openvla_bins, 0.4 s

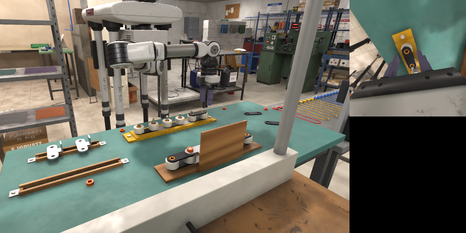R 140 -70 958, -2 93 37, 42 35 -84, 47. Base. Camera 399, 2 -92 -38

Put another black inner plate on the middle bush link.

194 119 153 128 145 133 108 128 128 128
